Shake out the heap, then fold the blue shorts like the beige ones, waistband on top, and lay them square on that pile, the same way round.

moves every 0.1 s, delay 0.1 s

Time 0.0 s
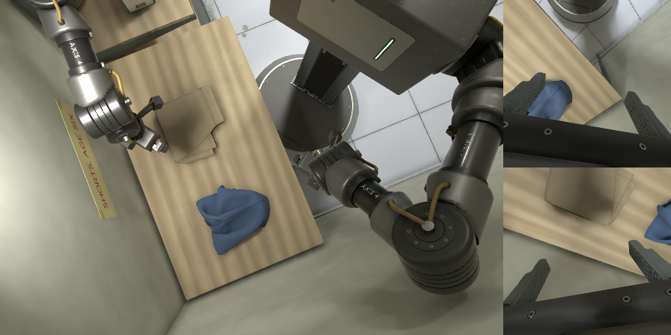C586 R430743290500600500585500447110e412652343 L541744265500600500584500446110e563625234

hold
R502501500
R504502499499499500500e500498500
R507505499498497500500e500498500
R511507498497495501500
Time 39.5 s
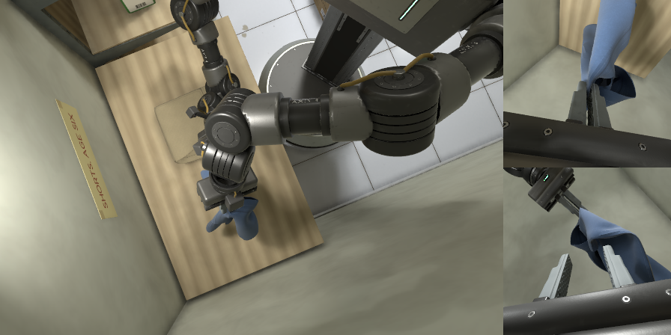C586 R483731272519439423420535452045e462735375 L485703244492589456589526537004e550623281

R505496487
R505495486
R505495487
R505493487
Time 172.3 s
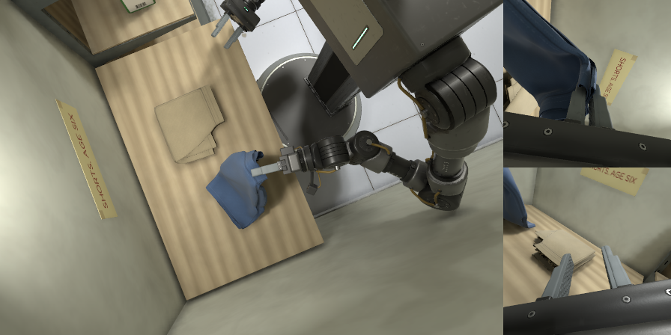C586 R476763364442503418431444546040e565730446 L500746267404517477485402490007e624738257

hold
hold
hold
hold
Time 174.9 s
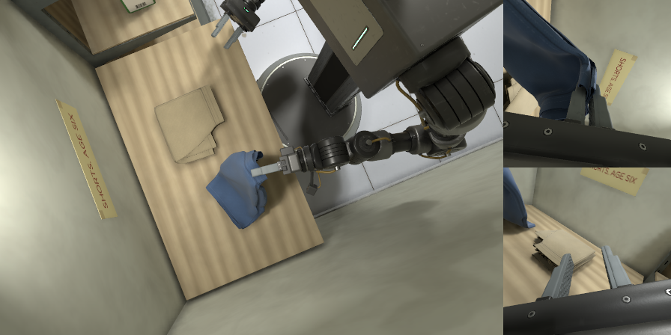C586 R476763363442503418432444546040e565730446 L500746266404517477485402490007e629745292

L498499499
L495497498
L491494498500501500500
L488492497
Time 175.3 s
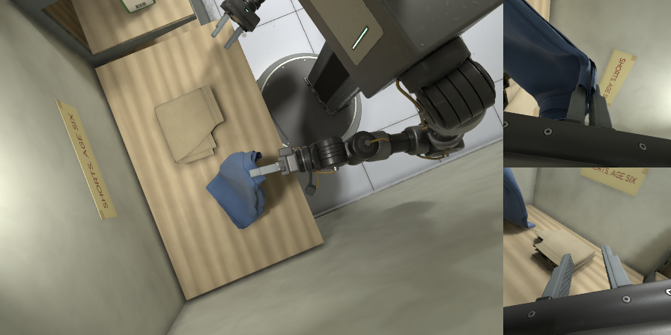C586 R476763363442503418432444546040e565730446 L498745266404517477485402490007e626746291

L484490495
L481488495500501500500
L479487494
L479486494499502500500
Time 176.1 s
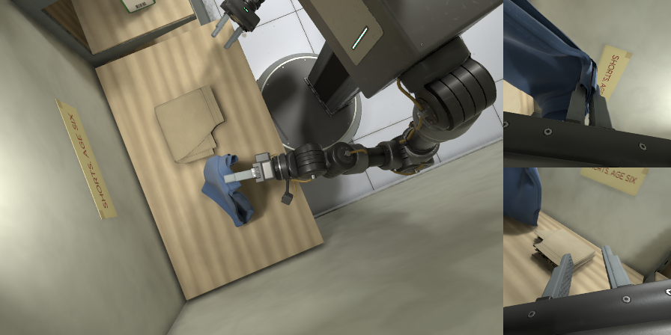C586 R476763363442503418432444546040e565730446 L480734261403517481485402491007e606751279

L482486498500501500500
L482485499500502500500
L482483500
L482483501500501500500
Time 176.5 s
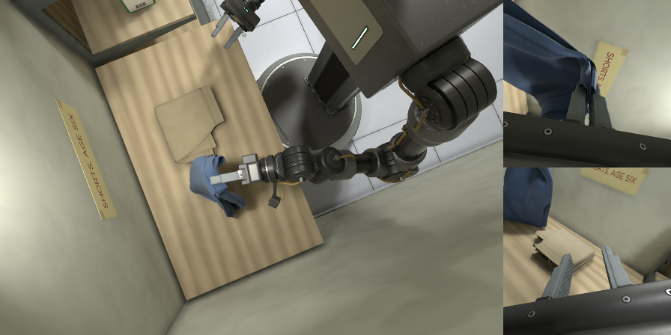C586 R476763363442503419432444546040e565730446 L472727261403517482484402492007e596751274

L489489501500501500500
hold
hold
L501499500
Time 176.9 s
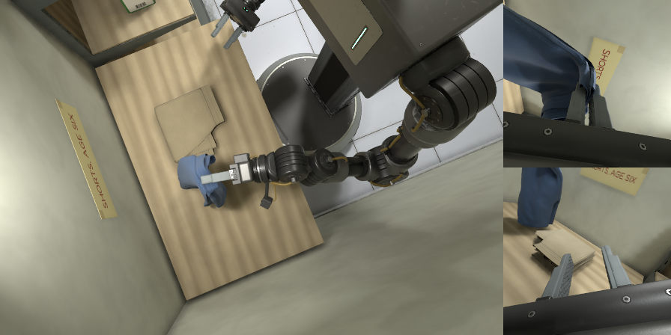C586 R476764363442503418431444546040e565730446 L469724261403517483484402492007e592751272

hold
L499500500e501498495
Le503493479
Le504488465
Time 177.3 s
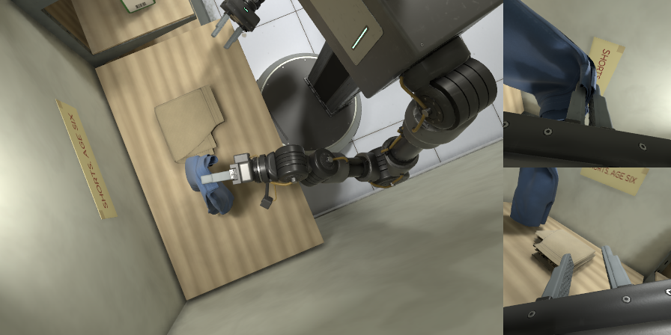C586 R476764364442503418431444546040e565730446 L469724261403517483484402492007e592749268

Le503485461
Le500484463
Le498482464
Le496481465
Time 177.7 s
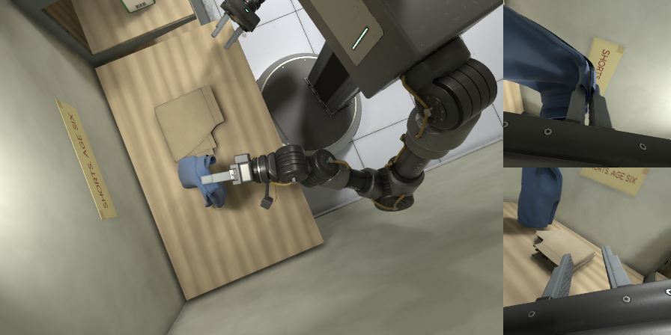C586 R476763363442503418432444546040e565730446 L469725261403517483484402492007e593742252

L500499501e493481468
Le491480470
Le490479472
Le488478473
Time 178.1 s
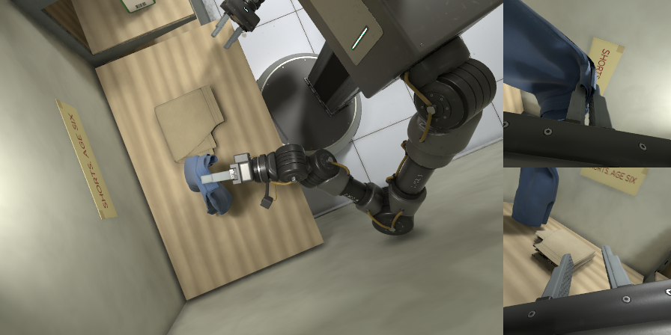C586 R476764364442503418431444546040e565730446 L469724261403517483484402492007e590736241

L500501499501500500500
hold
hold
hold
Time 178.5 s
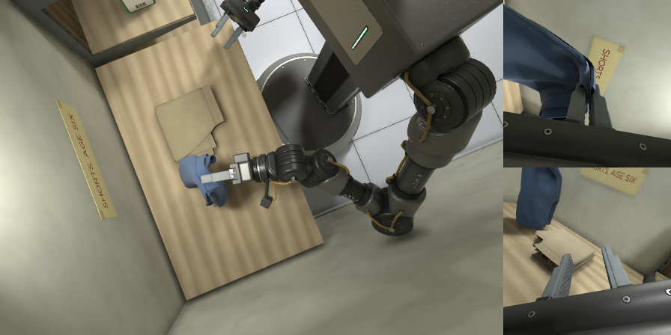C586 R476764363442503418431444546040e565730446 L469724261403517483484402491007e590736241

hold
hold
hold
hold
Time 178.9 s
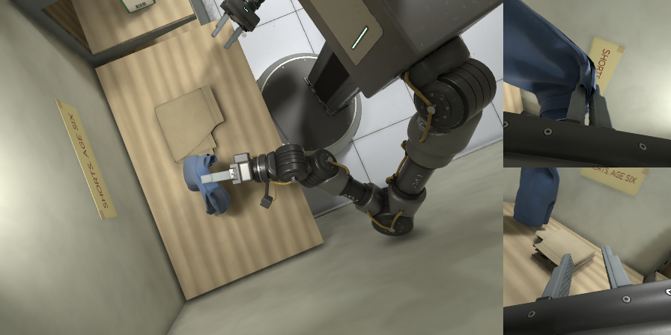C586 R476764363442503418432444546040e565730446 L469724261403517483484402491007e590736241

hold
hold
hold
hold
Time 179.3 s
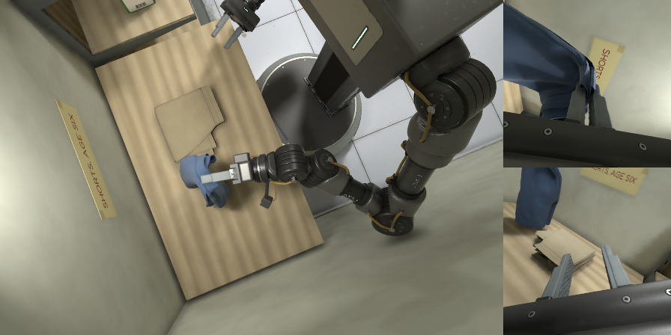C586 R476764363442503418432444546040e565730446 L469724261403517483484402491007e590736241

hold
hold
hold
hold
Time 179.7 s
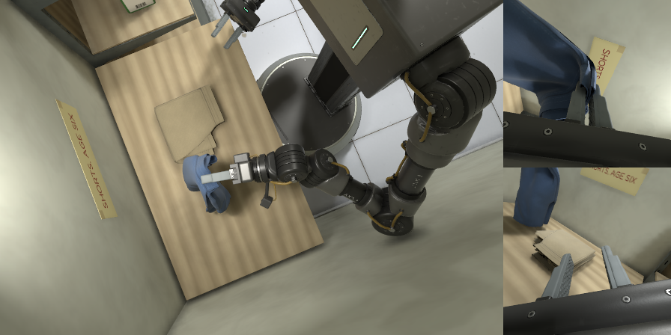C586 R476764363442503418431444546040e565730446 L469724261403517483484402491007e590736241

hold
hold
hold
hold
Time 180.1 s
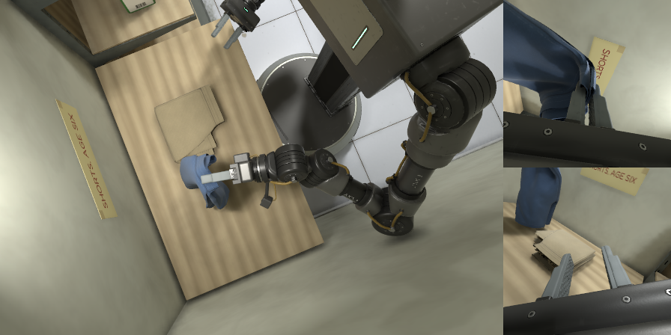C586 R476764363442503418431444546040e565730446 L469724261403517483484402491007e590736241

hold
hold
hold
hold
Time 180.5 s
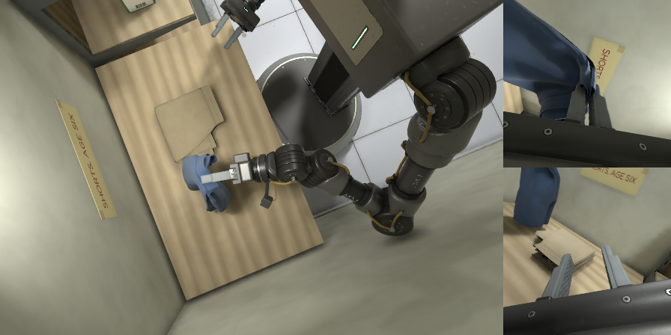C586 R476764363442503418432444546040e565730446 L469724261403517483484402491007e590736241

hold
hold
hold
hold
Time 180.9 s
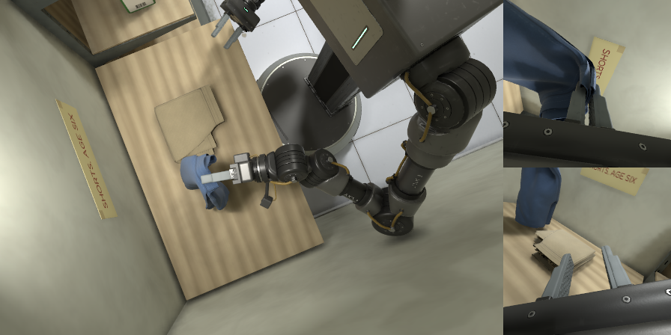C586 R476764363442503418432444546040e565730446 L469724261403517483484402491007e590736241

hold
hold
hold
hold
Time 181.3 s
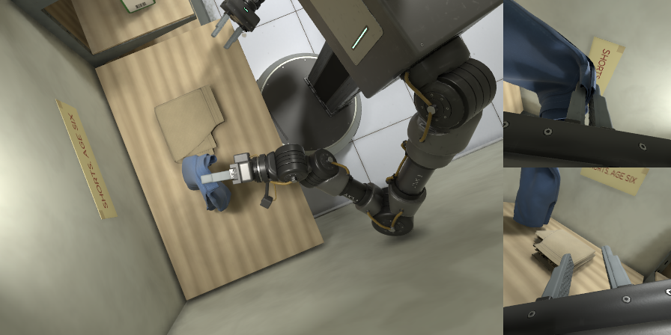C586 R476764363442503418431444546040e565730446 L469724261403517483484402491007e590736241

hold
hold
hold
hold
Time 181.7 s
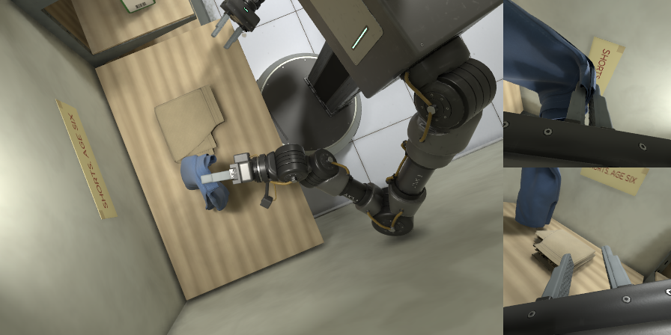C586 R476764363442503418432444546040e565730446 L469724261403517483484402491007e590736241

hold
hold
hold
hold
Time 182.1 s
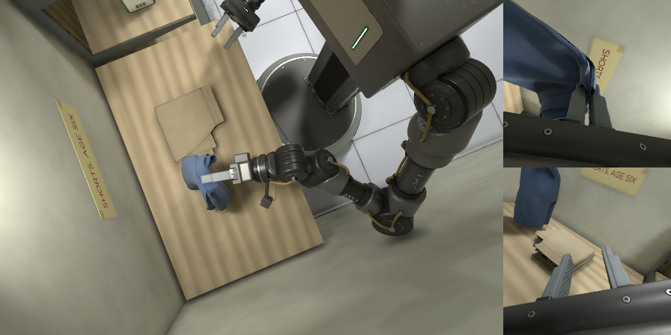C586 R476764363442503418432444546040e565730446 L469724261403517483484402491007e590736241

hold
hold
hold
hold
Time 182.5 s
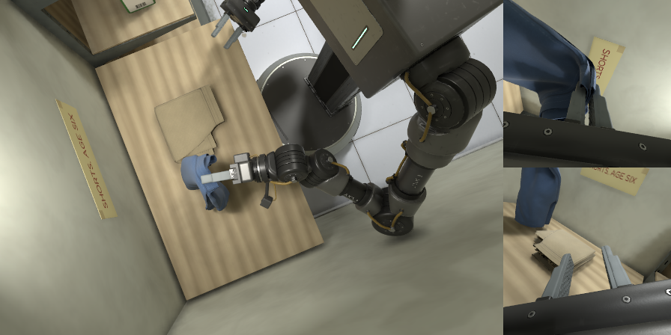C586 R476764363442503418432444546040e565730446 L469724261403517483484402491007e590736241

hold
hold
hold
L500496502
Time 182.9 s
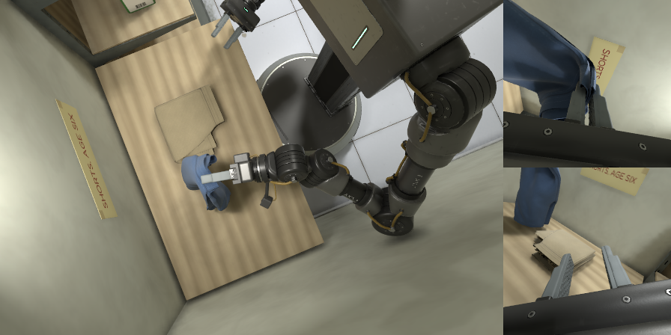C586 R476764363442503418432444546040e565730446 L469724261403517483484402491007e590736241

L500491504
L499485506
L498483508
L498483510
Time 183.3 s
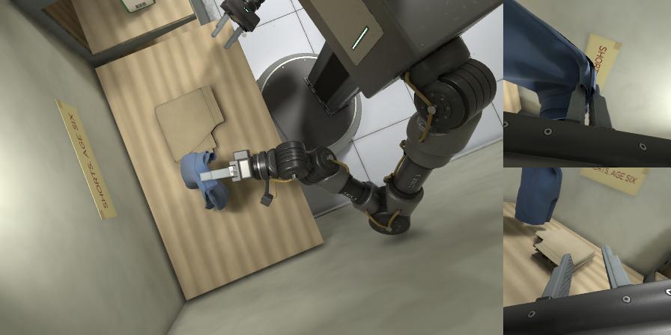C586 R476763363442503418432444546040e565730446 L469719263403517483484402491007e587737243

L497485511500500499500
L495489512
L494493514
L493495518500501499500
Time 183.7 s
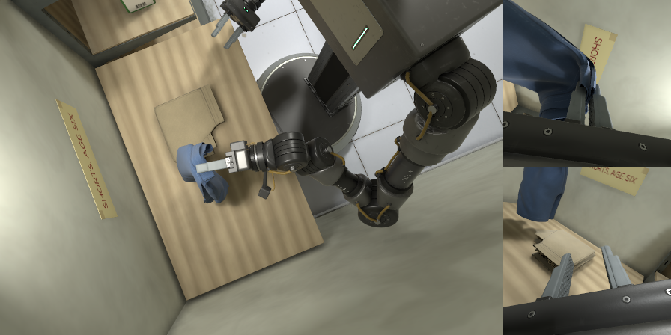C586 R476764363442503418432444546040e565730446 L467714269403518483483402491007e581740249

L491495521e481510522
L490496523501501499500e479510527
L489497524501502499500e480512533
L490497524501502499500e481512536
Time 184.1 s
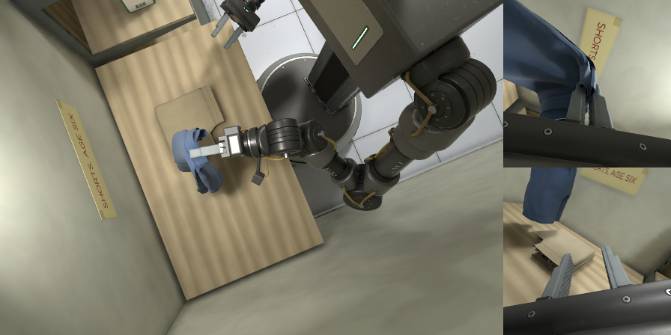C586 R476764363442503418432444546040e565730446 L463713278403520486481402490007e572745261

L491497522500501499500e482509536
L491497520500501499500e484506534
L492498517501501499500e487505529
L495499512
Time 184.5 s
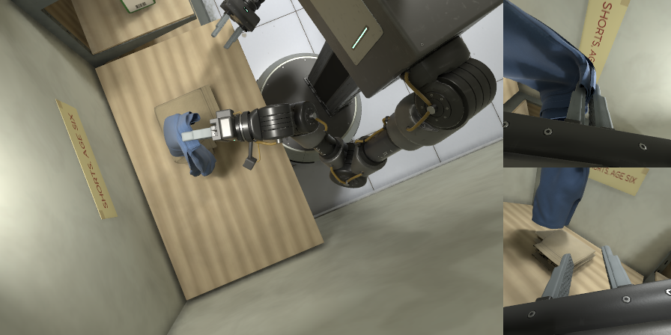C586 R476764364442503418432444546040e565730446 L459712287403522488479403490007e565748274

L497499507
L498499504
hold
hold
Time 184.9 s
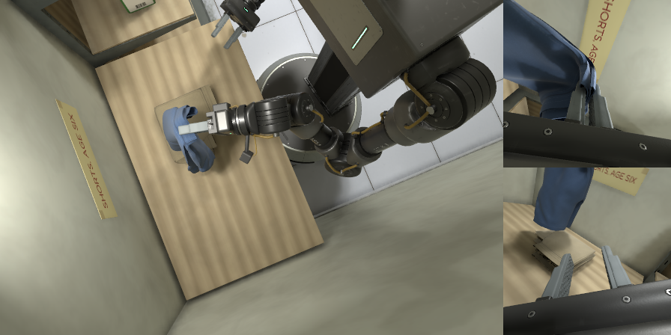C586 R476763363442503418432444546040e565730446 L458712289403522488479403490007e564749279

L501500500500501499500
hold
L500499499500500500500
hold
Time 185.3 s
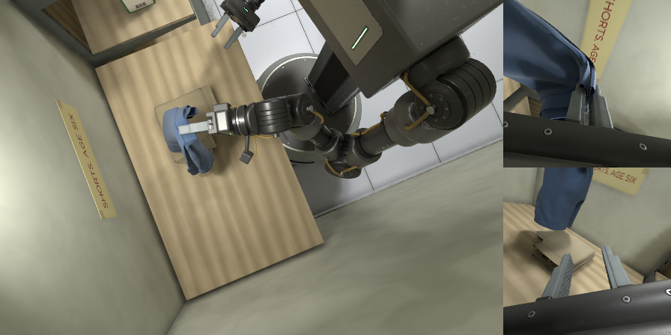C586 R476764363442503418432444546040e565730446 L458712289403523489478403490007e563748278

hold
hold
hold
hold
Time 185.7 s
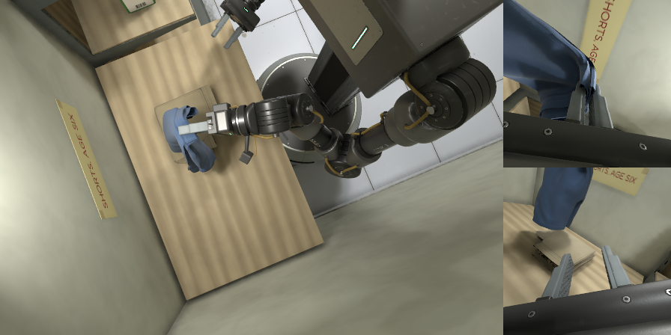C586 R476764363442503418432444546040e565730446 L458712289403523488478403490007e563748278

hold
hold
hold
hold
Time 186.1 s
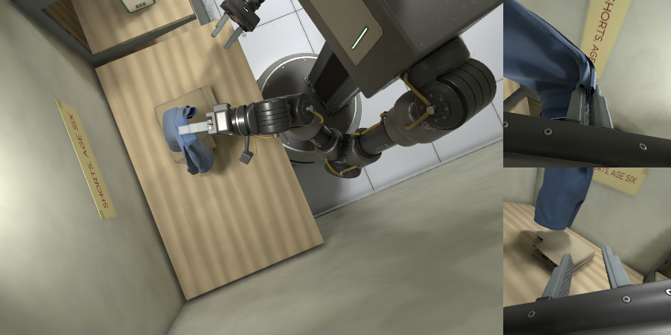C586 R476764363442503418432444546040e565730446 L458712289403523488478403490007e563748278

hold
hold
hold
hold
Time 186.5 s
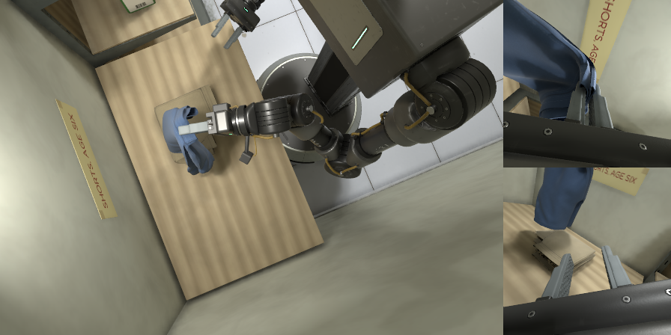C586 R476764363442503418432444546040e565730446 L458712289403523488478403490007e563748278

hold
hold
hold
hold
